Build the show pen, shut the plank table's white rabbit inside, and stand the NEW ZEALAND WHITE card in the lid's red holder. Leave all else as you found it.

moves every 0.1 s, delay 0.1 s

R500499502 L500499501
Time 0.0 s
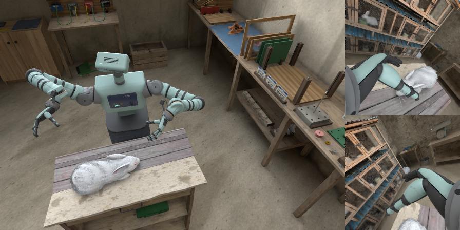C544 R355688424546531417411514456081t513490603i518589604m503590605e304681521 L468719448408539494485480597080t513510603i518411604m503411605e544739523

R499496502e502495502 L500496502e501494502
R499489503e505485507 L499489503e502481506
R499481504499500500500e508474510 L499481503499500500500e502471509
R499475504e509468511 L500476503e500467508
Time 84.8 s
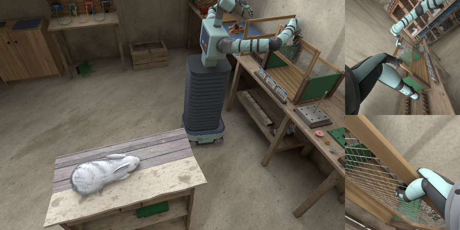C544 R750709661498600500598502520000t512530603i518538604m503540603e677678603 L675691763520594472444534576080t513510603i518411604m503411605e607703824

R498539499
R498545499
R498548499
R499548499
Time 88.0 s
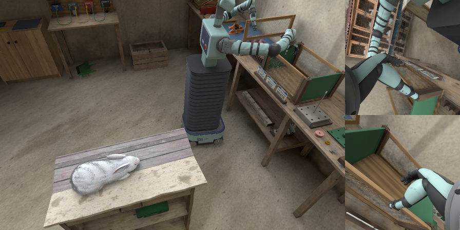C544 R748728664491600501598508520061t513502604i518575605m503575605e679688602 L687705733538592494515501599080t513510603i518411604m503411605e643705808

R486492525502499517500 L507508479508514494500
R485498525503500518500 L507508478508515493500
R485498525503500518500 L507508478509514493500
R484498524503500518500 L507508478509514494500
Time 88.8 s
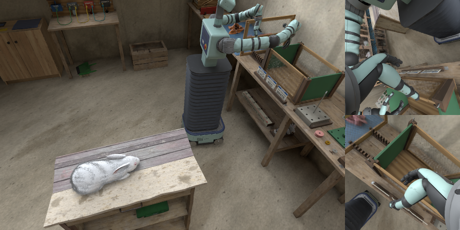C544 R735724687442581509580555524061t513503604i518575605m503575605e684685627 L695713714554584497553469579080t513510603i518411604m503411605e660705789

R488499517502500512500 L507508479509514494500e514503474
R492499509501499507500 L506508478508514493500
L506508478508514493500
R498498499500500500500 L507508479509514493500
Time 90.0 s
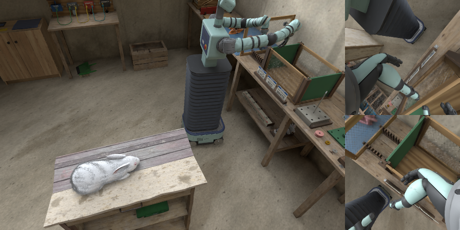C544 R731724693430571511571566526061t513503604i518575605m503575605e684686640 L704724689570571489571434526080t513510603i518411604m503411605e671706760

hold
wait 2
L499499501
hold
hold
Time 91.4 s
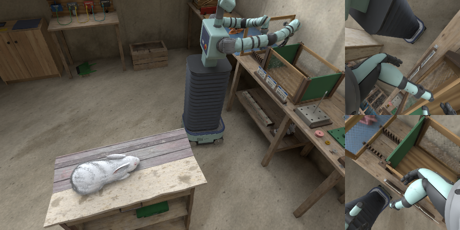C544 R731724693430571511571566526061t513503604i518575605m503575605e684686640 L704724690570571489571434526080t538524594i518411604m503411605e671706760

Lt509500497
Lt510500496
Lt511499495
Lt512499494
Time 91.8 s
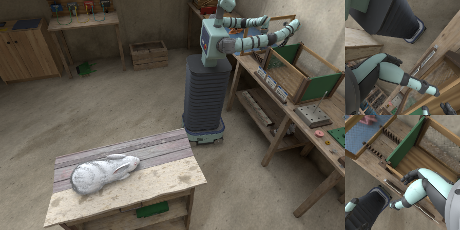C544 R731724693430571511571566526061t513503604i518575605m503575605e684686640 L704724690570571489571434526080t551523591i518411604m503411605e671706760

Rt508494500i500505500m500507500 Lt512499493
Rt512488499i500502501m500513500 Lt510499494
Rt512483497i500502501 Lt511498493
Rt511483494i500502500m500508500 Lt511498492
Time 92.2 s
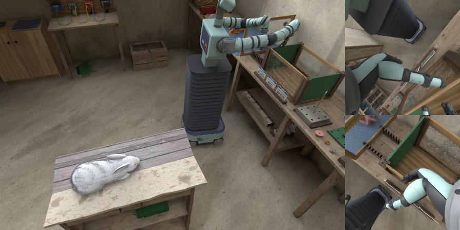C544 R731724693430571511571566526075t521494604i518579606m503584605e684686640 L704724690570571489571434526080t565520584i518411604m503411605e671706760

Rt512484492i500505500 Lt511499490
Rt511489493 Lt510500489
Rt510494495i500505499 Lt510500488
Rt512496494i500506498 Lt509498489
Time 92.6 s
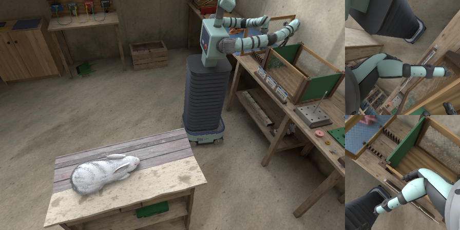C544 R731724693430571511571566526081t535480598i518584606m503589605e684686640 L704724690570571489571434526080t579516573i518411604m503411605e671706760

Rt513496493 Lt508497489
Rt512497494 Lt508497488
Rt510499495 Lt507497490
Rt511500494 Lt505497492
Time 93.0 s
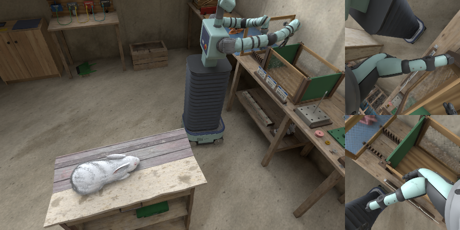C544 R731724693430571511571566526081t550478592i518588605m503589605e684686640 L704724690570571489571434526080t590512560i518411604m503411605e671706760

Rt512499492 Lt505497490
Rt512500492 Lt505498488
Rt511502493 Lt504497490e500486506
Rt511502492 Lt504496491e500467513
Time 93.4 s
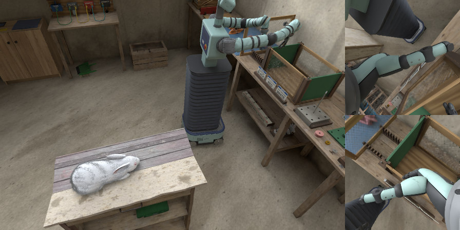C544 R731724693430571511571566526081t565479584i518588605m503589605e684686640 L704724690570571489571434526080t597507548i518411604m503411605e671706760

Rt511502491 Lt504495491e498458515
Rt510503491 Lt503496492e496455511
Rt510503490 Lt503495489e494454507
Rt509503490 Lt502497488e492455502
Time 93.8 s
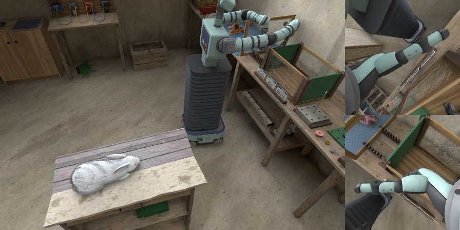C544 R731724693430571511571566526081t578483574i518588605m503589605e684686640 L704724690570570489570434526076t601500538i518411604m503411605e670689766

Rt507503492 Le490456498
Rt507503492 Le489459494
Rt507504491 Le493475494
Rt507503490
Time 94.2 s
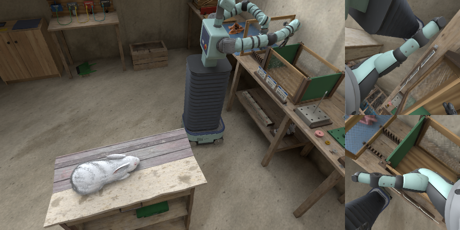C544 R731724693430571511571566526081t588489564i518588605m503589605e684686640 L704724690570570489570434526073t603497528i518411604m503411605e666669765

Rt506502488
Rt506503488
Rt505502488
Rt504503489 B498499499
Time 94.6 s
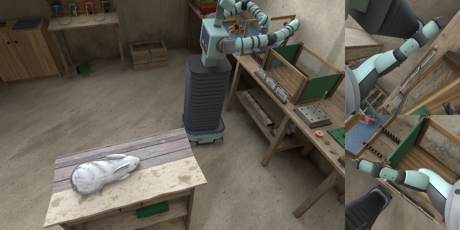C544 R731724693430571511571566526081t596494551i518588605m503589605e684686640 L704724690570571489571434526073t603497528i518411604m503411605e665667765

Rt504504488 B494496494
Rt504505488 B487491486
Rt503504491 B479487478
Rt502504490 B472483470
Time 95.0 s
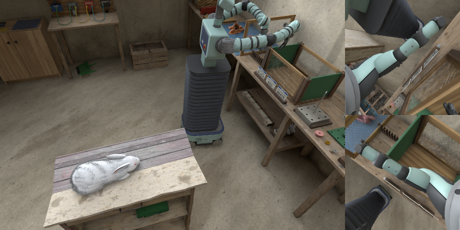C544 R729724687430571512571566523076t602501537i518588605m503589605e681686635 L702724685569571487572435524073t603497528i518411604m503411605e664666761

B465479464
B459475458
Rt500500497 B454472452
B449470448
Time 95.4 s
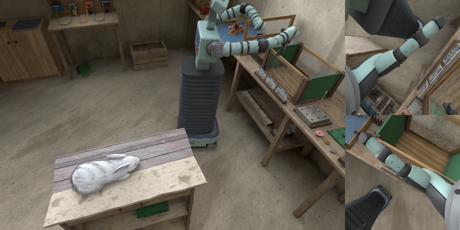C544 R711724659432571521574566515074t603503529i518588605m503589605e660686615 L684724660567571479574434515073t603497528i518411604m503411605e657666743

B445468444
B443467441
B442466440
B440465439
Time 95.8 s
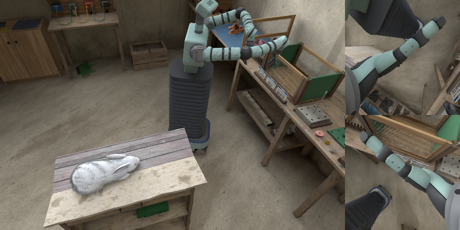C544 R680724622437571533575566502073t603503528i518588605m503589605e624686589 L654724628563571467575434502073t603497528i518411604m503411605e643666715

B441466439
B442467441
B445468444
B448469447
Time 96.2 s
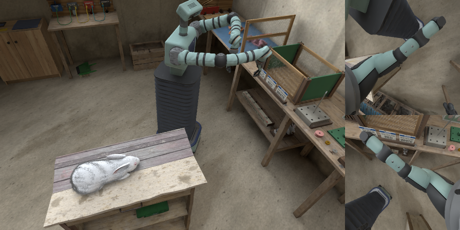C544 R641724590444571544574566488073t603503528i518588605m503589605e580686569 L616724601556571457574434488073t603497528i518411604m503411605e622666688

B453472451
B458475456
B464478462
B470482469
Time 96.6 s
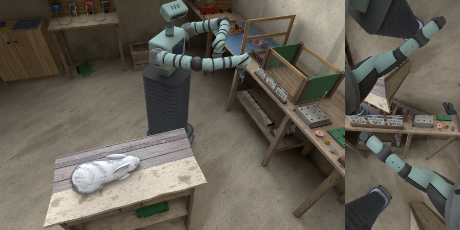C544 R607724571451571551572566478073t603503528i518588605m503589605e542686558 L584724585549571449572434477073t603497528i518411604m503411605e601667670

B477486476
B484490484
B492494492
B498497496
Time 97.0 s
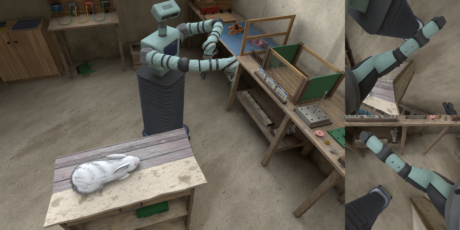C544 R590724564455571554570566473073t603503528i518588605m503589605e522686555 L568724579545571446570434473073t603497528i518411604m503411605e590667662

B502494495
B504486490
B505478484
B506471478
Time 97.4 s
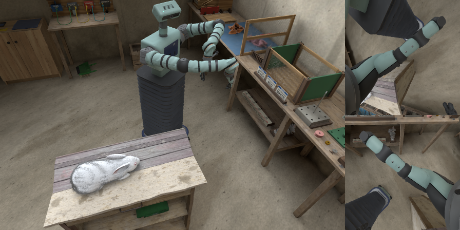C544 R589724559455571555569566471073t603503528i518588605m503589605e518686552 L567724575543571444570435472073t603497528i518411604m503411605e588667656

B507464473
B509458469
B510452464
B510447460
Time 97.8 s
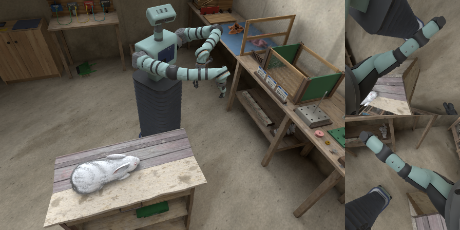C544 R571724533461571559567566465073t603503528i518588605m503589605e503686534 L551724551539571441567434465073t603497528i518411604m503411605e581667634

B511443457
B512439454
B512435452
B512433450
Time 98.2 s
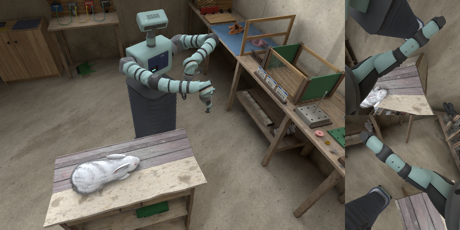C544 R544724499469571564561566456073t603503528i518588605m503589605e476686510 L526724519530571436562434457073t603497528i518411604m503411605e567667598

B513431449
B513431448
B512432449
B512432449
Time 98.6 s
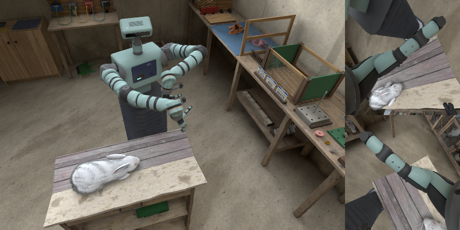C544 R504724463480571568554566447073t603503528i518588605m503589605e441686485 L490724486520571432554434447073t603497528i518411604m503411605e544666559

B512434451
B512437453
B511441455
B511445458
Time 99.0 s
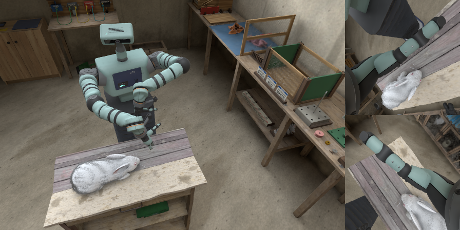C544 R462724436490571570545566440073t603503528i518588605m503589605e402686467 L452724461510571430545434440073t603497528i518411604m503411605e516666524

B510450463
B509455467
B508461471
B506468476
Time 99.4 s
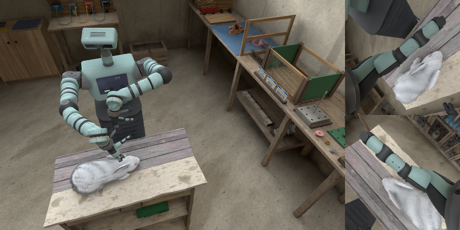C544 R429724420498571571538566435073t603503528i518588605m503589605e372686458 L421724446502571429538434435073t603497528i518411604m503411605e491666501

B505475481
B504482486
B503489492
hold
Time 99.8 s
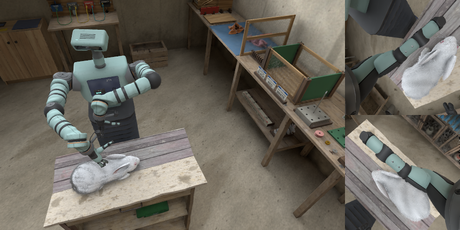C544 R412724414502571571535566433073t603503528i518588605m503589605e355686454 L406724440498571429535434433073t603497528i518411604m503411605e477666490

hold
hold
hold
hold
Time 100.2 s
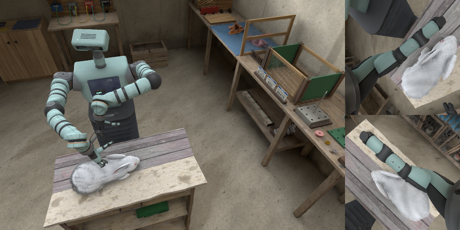C544 R413724414502571571535566433073t603503528i518588605m503589605e354686454 L407724440498571429535434433073t603497528i518411604m503411605e476667489

hold
hold
hold
hold
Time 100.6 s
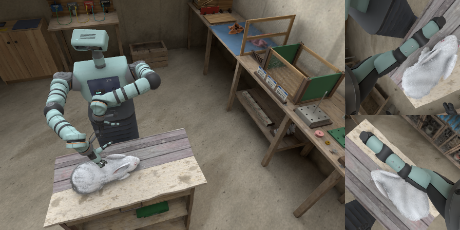C544 R412724414502571571535566433073t603503528i518588605m503589605e354686454 L406724440498571429535434433073t603497528i518411604m503411605e475667489

R494511496497497499500 L492510494503497501500
R486524488494494498500 L483522484506494502500
R481532483492492497500 L476530478507492502500
R480536482491491497500 L474534477507492503500
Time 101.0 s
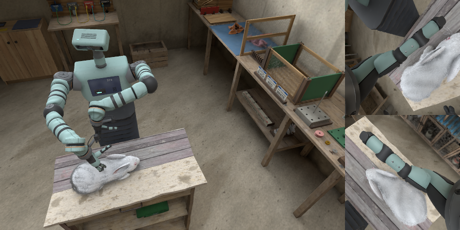C544 R409731410499575566540561432073t603503528i518588605m503589605e351689453 L402731436501575434540439431073t603497528i518411604m503411605e470671486

R485540487494494498500 L479539482505494502500
R492544495496497499500 L488543490503496502500
R498546500 L496545497e488529494
R501545503 L500547501
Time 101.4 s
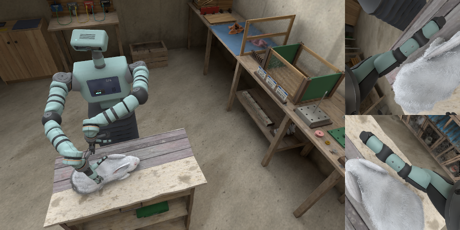C544 R403751404496580560547554431073t603503528i518588605m503589605e347699452 L393749429504580440547446430073t603497528i518411604m503411605e458685480

R501542504500500500500 L501545502
R499538504 L501541500499500500500
R498530506502500501500 L502531497498500499500
R496519510503500502500 L504520493496500498500
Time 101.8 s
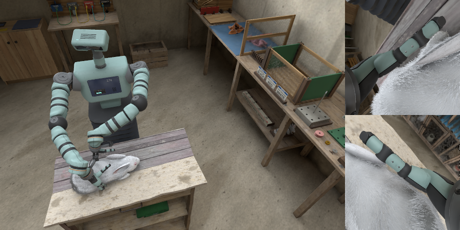C544 R403769405496579561547555431073t603503528i518588605m503589605e350710454 L394769428504580440547445431073t603497528i518411604m503411605e456697479

R495508514504500502500 L506509490495500498500
R494500517506500502500 L507501488494500498500
R493496518507500503500 L507497486493500497500
R493497520506500503500e491499497 L507495485492499497500
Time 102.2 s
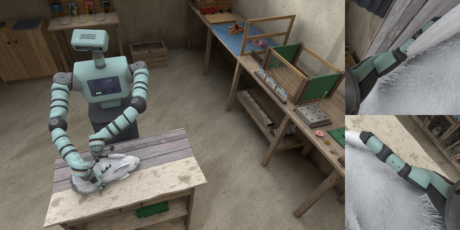C544 R401772410494574567545562435077t603503528i518594602m503592605e349713454 L396773423506575434545439435077t603497528i518410604m504404603e454701479

R494499516504499502500e493499499 L506496489
hold
hold
hold
R496497512 L504494492
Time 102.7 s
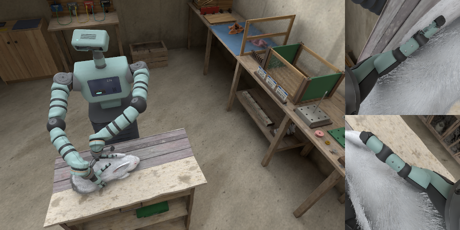C544 R400771412493572569544565438081t603503528i518601598m503598603e347712454 L397772421507572431544436437080t603497527i519403601m504397601e454700479

R495492513 L505489491
R495486512i500488506 L505482491e499492500
R496478511i500488506 L505474493e500486500
R498466511i500489506 L506461494i499512506m498517506e501479500
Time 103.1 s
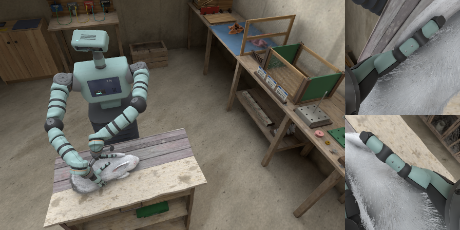C544 R399769413492571570544566438081t603503528i518603597m503602602e344710453 L397770420507572431544436437080t603497528i519398598m506393599e454698479

R499455511 L507450495i499512506m498517506e503476501
R500450512m501487504 L508445496i499511506m498516506
R500449512500500500500i500489506 L509445496499500500500
R503451514500503500500 L512447499499502500500
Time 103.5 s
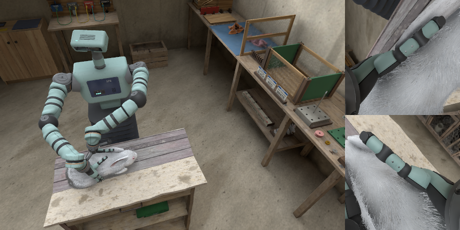C544 R399753413492571570543566439081t603503528i518605596m502604601e341702452 L396754420508571430544435438080t603497528i519396597m505391598e456687479

R507452518499505499500 L516449503500504500500i499511506m498516506
R510452521499506499500 L519449507500507500500
R511452524500507499500 L520449509500508500500e518477509
R512453525500508499500 L520449510500508500500
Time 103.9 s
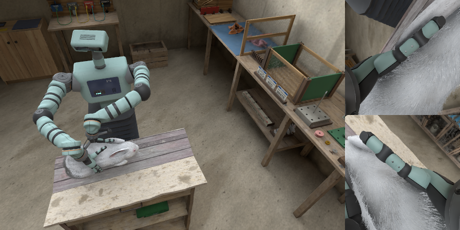C544 R402735416497570571539566436081t603503528i518606596m503604601e339691451 L400735423503571429539434435080t603497528i519395596m505389597e463677482

R513453525499508499500 L520450510500507500500m498516506
R512456524499507499500 L518455509500507500500i499511507m498516507
R510463522499506499500 L515461506500506501500
R506476517 L510474501500503501500i499511506m498516507
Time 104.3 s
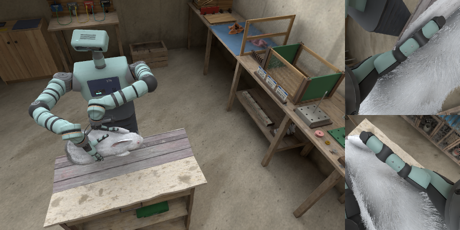C544 R407717422506570571530566432081t603503528i518606596m503604601e338681453 L406717429494571429530434431080t603497528i519394595m505388597e471667487

R502488512 Li499509506m498516507
Li499508505
R500494510499500499500 Li499508505m498516507
hold
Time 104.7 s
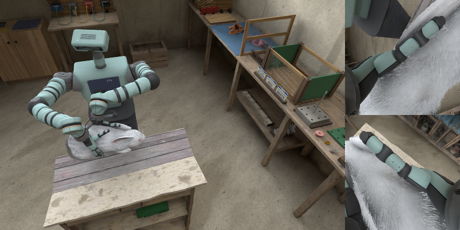C544 R409713424508570571528567431081t603503528i518606596m503604601e338678453 L408713430491570430528434430080t603497528i519392594m506386595e473666488

Li499508505m498516507
Li499507505m498516508
Lm498516508
Li499507505m498516508
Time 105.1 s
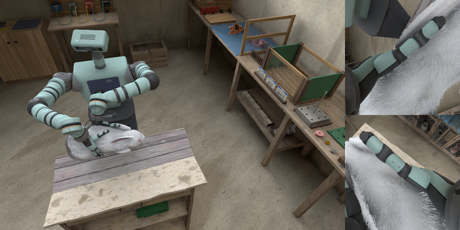C544 R409713424509570571527567431081t603503528i518605596m503604601e338678453 L408713430491570429528434431080t603497528i519390593m506385594e474665489

L503493497i499509506m498516508
Li499510507 B500501500
Li499511508 B500505500
Li499511508 B500510500
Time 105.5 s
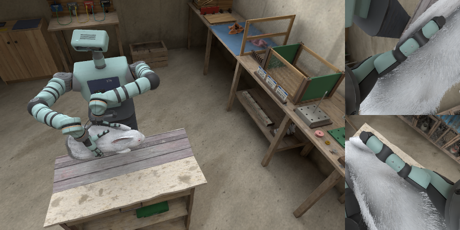C544 R409713424509570571527567431081t603503528i518605596m503604601e338678453 L408713430491570429528434431080t603497528i519390592m506384594e474665489

R504493512 B500517501
B500523501
Li499511507 B501529501
B501535501
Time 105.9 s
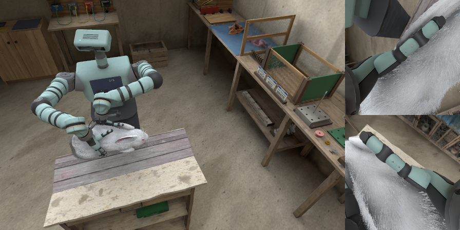C544 R415713425509570571527567431081t603503528i518605596m503604601e345678455 L414713432492570429528434431080t603497528i519391593m506385594e481665491

B500541501
Li499512507m498516508 B500546502
B501550502
B501554502
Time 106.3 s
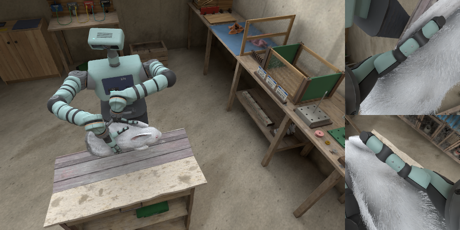C544 R433713429508570571527567431081t603503528i518605596m503604601e363678459 L433713436492570429529434431080t603497528i519391593m506385595e498665495

Li499512507 B500558502
B500562502
B501565502
Lm498516507 B501567502
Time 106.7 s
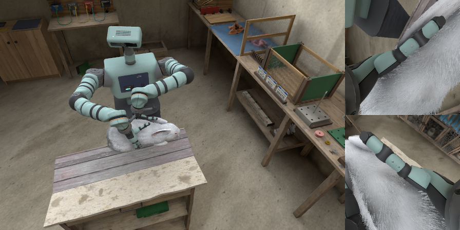C544 R459713435508570571528567431081t603503528i518605596m503604601e388678464 L458713442492570429529434431080t603497528i519392594m506386595e523665501

B501569502
Li499512507 B501571503
B501572503
Li499512507m498516507 B501572502
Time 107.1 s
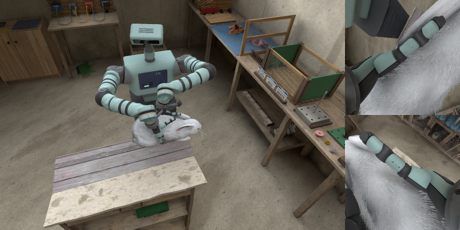C544 R489713443507570571528567431081t603503528i518605596m503604601e418678471 L489713449492570429529434431080t603497528i519393594m505386595e553665509

B500572502
B500571503
Li499512507 B501569503
B501567502
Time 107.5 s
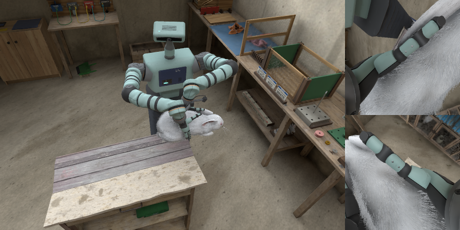C544 R522713451507570571529567431081t603503528i518606596m503604601e450678479 L521713457493570429530434431080t603497528i519393594m506387595e585665517

B501565502
B501562502
B500559502
B500555502
